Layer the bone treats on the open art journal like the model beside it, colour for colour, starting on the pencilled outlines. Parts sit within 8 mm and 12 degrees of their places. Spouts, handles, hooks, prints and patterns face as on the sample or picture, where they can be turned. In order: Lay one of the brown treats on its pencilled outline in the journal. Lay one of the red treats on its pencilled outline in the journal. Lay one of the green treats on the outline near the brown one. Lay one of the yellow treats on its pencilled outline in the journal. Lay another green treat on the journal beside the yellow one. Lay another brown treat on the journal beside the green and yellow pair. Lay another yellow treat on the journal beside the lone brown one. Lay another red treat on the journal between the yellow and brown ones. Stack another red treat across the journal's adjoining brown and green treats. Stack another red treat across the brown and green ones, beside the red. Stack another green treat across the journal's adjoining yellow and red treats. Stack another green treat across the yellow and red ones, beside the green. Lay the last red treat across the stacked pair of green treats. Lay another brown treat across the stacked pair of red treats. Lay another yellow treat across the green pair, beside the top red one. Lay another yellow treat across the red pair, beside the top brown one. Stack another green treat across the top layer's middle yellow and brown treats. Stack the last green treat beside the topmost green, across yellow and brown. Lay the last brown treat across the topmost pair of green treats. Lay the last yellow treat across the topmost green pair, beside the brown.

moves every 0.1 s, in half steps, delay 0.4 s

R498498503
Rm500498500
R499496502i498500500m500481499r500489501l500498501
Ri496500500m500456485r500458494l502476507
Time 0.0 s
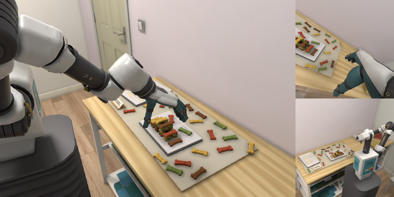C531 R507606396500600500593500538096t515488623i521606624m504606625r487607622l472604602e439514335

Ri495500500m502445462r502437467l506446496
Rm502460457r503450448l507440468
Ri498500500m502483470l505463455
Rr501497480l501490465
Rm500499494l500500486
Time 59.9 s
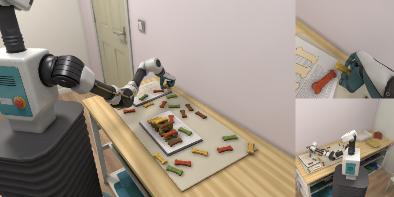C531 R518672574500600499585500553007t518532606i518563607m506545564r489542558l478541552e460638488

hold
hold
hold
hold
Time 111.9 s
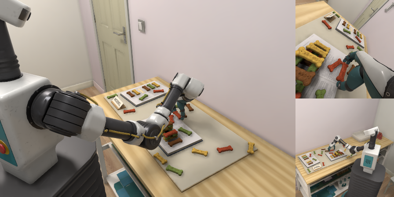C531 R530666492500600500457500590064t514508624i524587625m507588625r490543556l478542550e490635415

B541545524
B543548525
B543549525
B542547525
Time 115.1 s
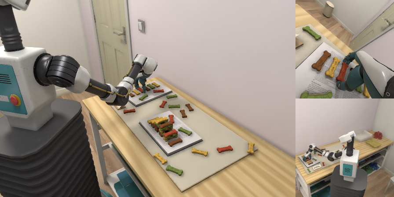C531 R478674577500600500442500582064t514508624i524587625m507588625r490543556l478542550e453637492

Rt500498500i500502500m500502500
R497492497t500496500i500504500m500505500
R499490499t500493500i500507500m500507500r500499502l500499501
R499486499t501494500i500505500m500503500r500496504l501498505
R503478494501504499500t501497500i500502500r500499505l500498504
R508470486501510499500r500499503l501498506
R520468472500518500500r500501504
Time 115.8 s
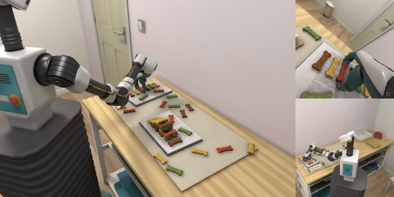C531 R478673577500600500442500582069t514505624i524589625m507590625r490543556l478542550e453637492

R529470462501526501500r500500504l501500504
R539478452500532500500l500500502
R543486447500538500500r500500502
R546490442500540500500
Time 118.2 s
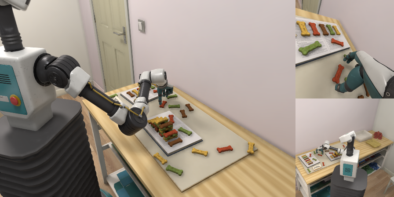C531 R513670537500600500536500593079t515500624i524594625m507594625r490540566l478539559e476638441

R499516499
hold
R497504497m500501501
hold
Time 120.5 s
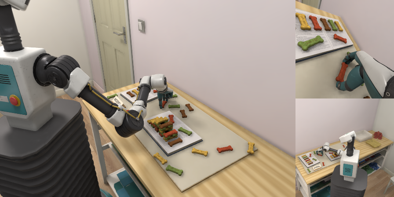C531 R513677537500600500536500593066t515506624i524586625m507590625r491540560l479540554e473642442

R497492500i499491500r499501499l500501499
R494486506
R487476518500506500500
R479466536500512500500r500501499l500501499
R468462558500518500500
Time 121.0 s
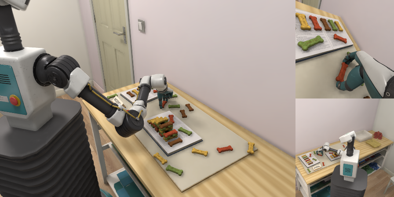C531 R513677537500600500536500593065t515507625i524586625m507588625r491541557l479540552e473642442

R462460578500524500500
R454464592500530500500
R451468598499532499500
R447474602500532497500
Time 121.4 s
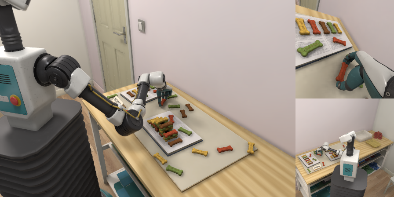C531 R511674540500600500539500592065t515507625i524586625m507588625r490542556l478541551e471644447

R447478605501532499500
R447484602501532499500
R450488599500532500500
R454492589500528497500
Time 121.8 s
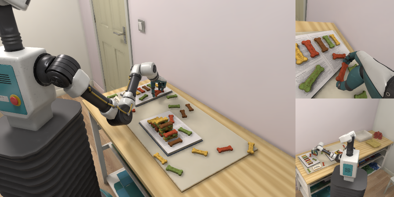C531 R504668557499600500556501583065t515507625i524586625m507588625r490542556l478542551e456648471

R460494575500524497500
R469498554501518499500
R480496534501512499500
R492498514
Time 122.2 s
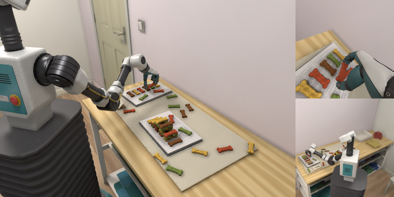C531 R494665578499600500572501569065t515507625i524586625m507588625r490542556l478542551e440642494

hold
hold
hold
R497504497
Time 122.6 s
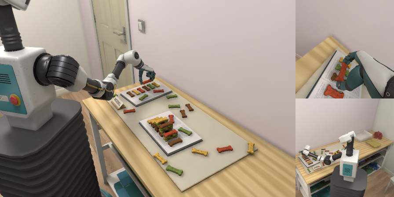C531 R488665590500600500581500559065t515507625i524586625m507588625r490542556l478542551e434634505

R500514497501498501500
R500522497
R500520497
R497516497
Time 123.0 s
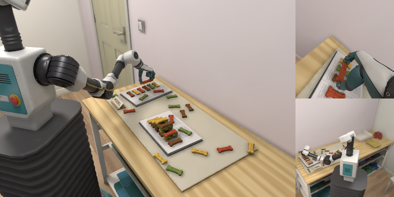C531 R487665591500600500581500559065t515507625i524586625m507588625r490542556l478542551e434634505

R497510497
hold
hold
hold
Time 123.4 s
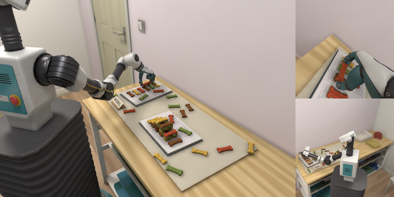C531 R488669590500600500581500559065t515507625i524586625m507588625r490542556l478542551e434635504

Rt500506500i500495500m500499500
R497494500499500499500t501500500i500499500m500499500
Rt500498500i500502500m500502500
R497492500t500496500i500504500m500505500
R497490497t500495500i500506500m500506500r500499502l500499501
R500484497m500504500r500498506l501497503
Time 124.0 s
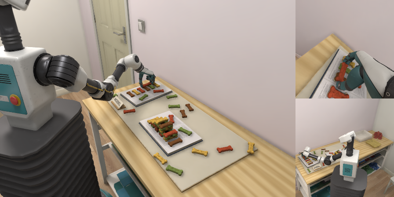C531 R488671590500600500581500559065t515507625i524587625m507588625r490542556l478542551e434635504

R504476493500498500500r500500505l500499504
R511466486500494500500r500499503l500499503
R522466474500488500500r500500502l500499505
R531472466500484500500r500500502
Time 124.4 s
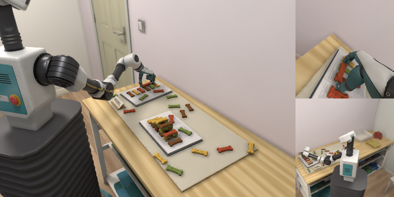C531 R488670590500600500581500559075t515502625i524592625m507593625r490541557l478541551e434635504

R531482466500486500500r500500502l501500504
R522488474500488500500r500500502l501500502
R511494486r500500502
Rr500500502
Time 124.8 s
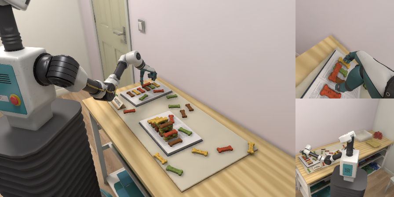C531 R491665587500600500577500563078t515501625i524593625m507594625r490540562l478539557e436636503

hold
hold
hold
B499499498
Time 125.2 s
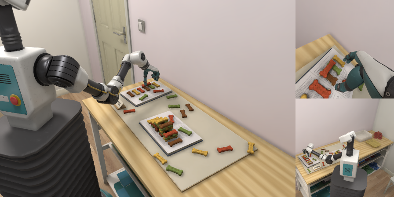C531 R495663583500600500573500569078t515501625i524593625m507594625r490541565l479539560e441638499

B497495493
B493488485
B488482477
B484477470
B481472463
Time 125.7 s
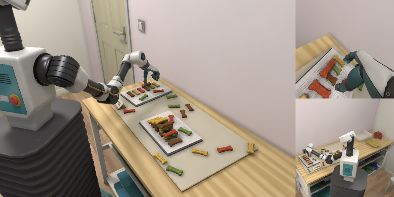C531 R496663583500600500573500568078t515501625i524593625m507594625r490540566l479539560e441638499

B479468458
B476465453
B474463449
B472461447
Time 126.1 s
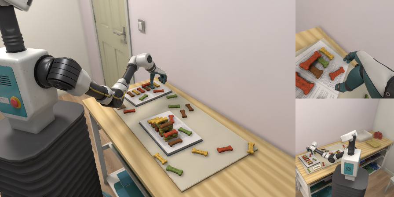C531 R509663568500600499577500564078t515500625i524593625m507594625r490540566l479539560e449638487

B472460446
B472460446
B473461447
B474463450
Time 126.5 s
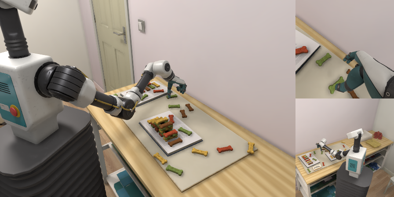C531 R535663534500600500585500552078t515501625i524593625m507594625r490540566l479539560e464638462

B476465454
B479469459
B482473464
B485478470
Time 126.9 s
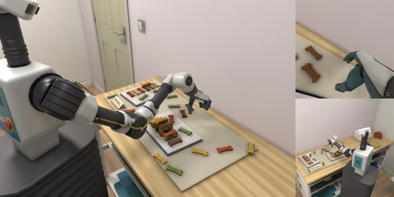C531 R559663490500600500592500538078t515500625i524593625m507594625r490540566l479539560e477638431

B489484478
B493490486
hold
hold
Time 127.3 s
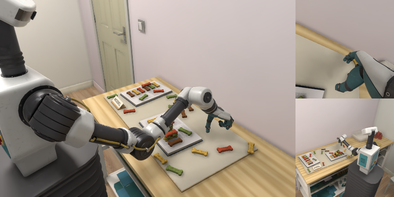C531 R572663452500600500597500526078t515500625i524593625m507594625r490540566l479539560e484638404

hold
hold
R499496494
hold
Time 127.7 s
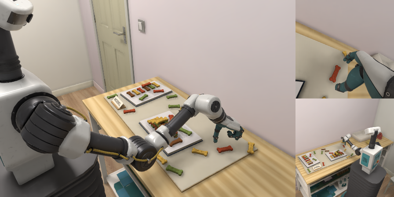C531 R575663438500600500598500522078t515500625i524593625m507594625r490540566l479539560e485638395

hold
hold
hold
R500510500
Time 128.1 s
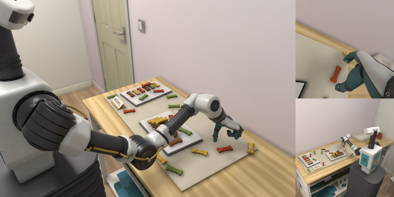C531 R575663440500600500598500522078t515500625i524593625m507594625r490540566l479539560e486638395

R500526498
R500546498
R502552500500498500500
R500552500
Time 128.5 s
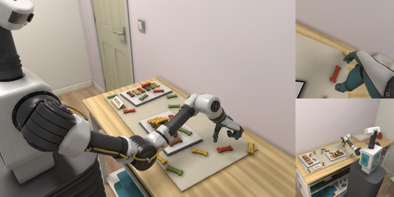C531 R576663439500600500598500522078t515500625i524593625m507594625r490540566l479539560e486638395

R498542500
R498528500
R498516501
hold
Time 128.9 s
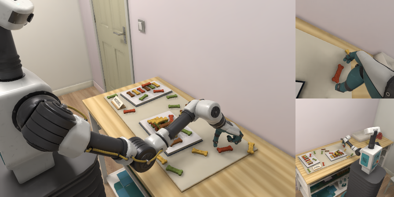C531 R576671439500600500598500522078t515500625i524593625m507594625r490540566l479539560e485639394

hold
Rt500504500i500495500m500495501
hold
Rt500505500i500495500
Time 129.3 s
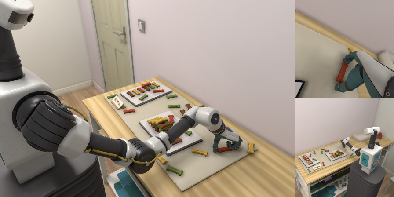C531 R577678439500600500597500522077t515500625i524593625m507593625r490540566l479539560e484640393

Rt500505500i500495500m500495500
Rt500505500i500495500
Rt500505500i500495500
Rt500501500i499500500m500499500
Rt500506500i499498500m500498500
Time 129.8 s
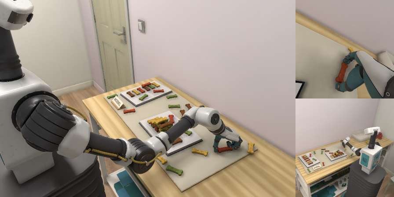C531 R577677439501600500597499522072t515503624i524588625m506591625r490540566l479539560e484640393

Rt501510501i499496500m500495500r500500498l500500498
Rt501513500i499494500m500494500r500500497l501500497
hold
Rt501513500i500492500m500495500r500500497l501501497
Rt501513500i500491500m500495500r500500497
Rl500500498
Rr500500497l500500498
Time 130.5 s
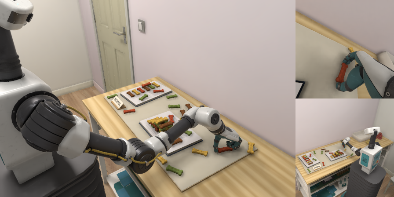C531 R577677439500600500597500522068t514504624i524585625m506589625r490540564l479539558e484640393

hold
R494502499r500501497l500501498
R494498499
R496492499
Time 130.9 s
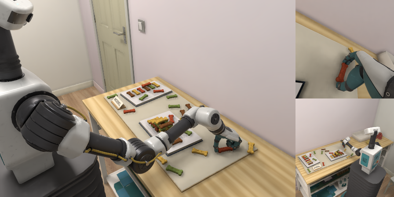C531 R577677439500600500597500522066t515505624i524585625m506587625r490540560l479540555e484640393

R496488501i499490500r499501499l500501499
R500474508500502500500
R503456519500508500500
R509444531500512500500i499490499r500501499l500501499
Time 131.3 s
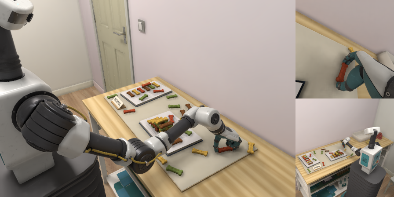C531 R577677439500600500597500522065t515506624i524585626m506587625r491541557l479540552e484640393

R513442540500516500500
R515448541500516500500
R510460533500512500500
R505474520500508500500
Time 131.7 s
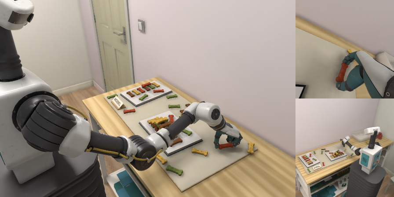C531 R577672441500600500598500519065t515506624i524585626m506586625r490542556l478541552e485638395

R500486508
hold
hold
B500501501
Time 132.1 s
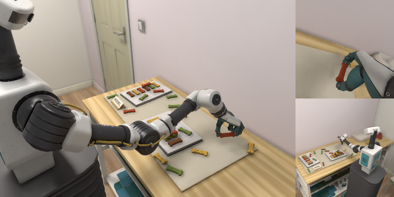C531 R580664449499600500599501510065t515506624i524585625m506586625r490543556l478542551e488629403

B502506508
B507515520
B511525535
B515535548
B518544559
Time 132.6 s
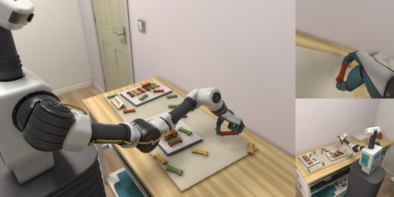C531 R580663449499600500600501509065t515506624i524585625m506586625r490543556l478542551e489627405

B520551567
B521554571
B521555574
B520553572
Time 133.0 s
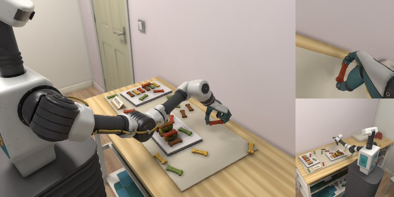C531 R570663476499600500598501519065t515506624i524585625m506586625r490543556l478542551e483627423

B519550568
R500496493501500498500 B518545561
B515537550
R500496497 B511527537
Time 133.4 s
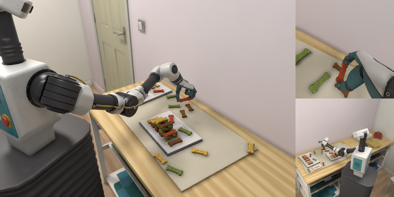C531 R538663533499600500592501539065t515506624i524585625m506586625r490543556l478542551e464627462

B507517523
B503507510
hold
hold
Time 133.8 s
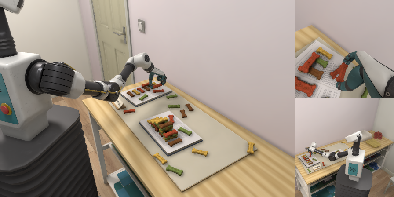C531 R501663574500600499584500555065t515506624i524585625m506586625r490543556l478542551e442628491

hold
hold
hold
hold
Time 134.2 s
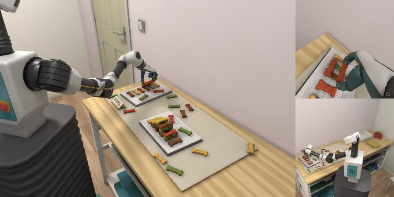C531 R492663582500600500581500558065t515506624i524585625m506586625r490543556l478542551e436628497

hold
hold
R503508497
R508520497
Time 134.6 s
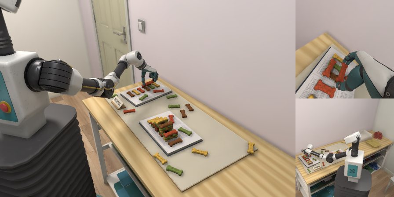C531 R492663582500600500581500558065t515506624i524585625m506586625r490543556l478542551e436627497

R508528497t502513500m500498500
R506528497
R500520497
R499512499
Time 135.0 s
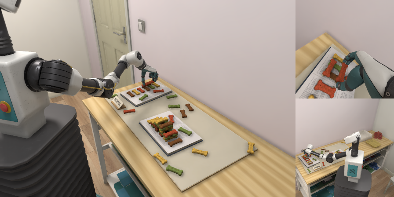C531 R493664582500600500581500558065t515506624i524585625m506586625r490543556l478542551e436627497

hold
hold
R497496497
hold
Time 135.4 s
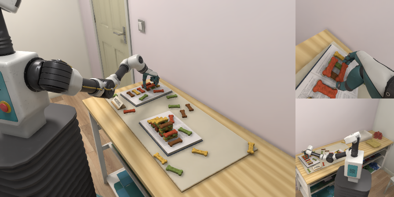C531 R494670582500600500581500558065t515506625i524585625m506586625r490543556l478542551e437628496

hold
Rt501506500i500495500m500499500
R499494499t500501500i500499500m500499500
R499492499t500498500i500502500m500502500
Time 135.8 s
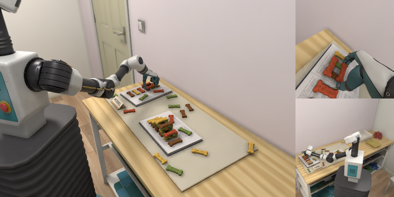C531 R494671582500600500581500558065t515506625i524585625m506586625r490543556l478542551e437628496

R499490499t500496500i500504500m500505500
R497482497t500496500i500505500m500505500
R497470497t500498500i500505500m500504500r500499502l500499501
R496462499r500497503l500500503
R497460500r500498506l500499504
